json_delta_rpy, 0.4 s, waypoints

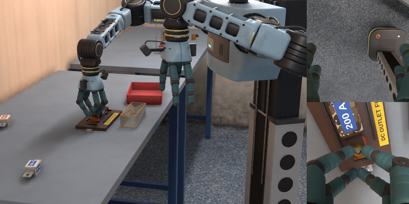R 517 -136 905, 0 0 -100, -72 69 0, 8, tips 18 -12 130, 19 12 131, -19 5 128, -19 -6 128. L 362 360 1105, 0 0 -100, 0 -100 0, 112, tips 19 66 131, 19 -66 131, -19 -66 131, -19 66 131. Base. Camera 710 1543 1466, -23 -93 -30, -97 24 0

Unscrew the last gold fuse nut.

{"right": {"position": {"x": -19.4, "y": 4.0, "z": 1.0}, "rotation": {"roll": 0.0, "pitch": 0.1, "yaw": 65.4}, "grip": 0.00, "thumb": {"thumb_x": 0.0, "thumb_y": 9.9, "thumb_z": -3.8}, "index": {"index_x": 0.0, "index_y": -15.8, "index_z": -6.8}, "middle": {"middle_x": 0.0, "middle_y": -8.3, "middle_z": -4.2}, "ring": {"ring_x": 0.0, "ring_y": 8.5, "ring_z": -4.3}}, "left": {"position": {"x": -0.1, "y": -0.1, "z": 0.5}, "rotation": {"roll": 0.0, "pitch": -0.1, "yaw": 0.0}}}
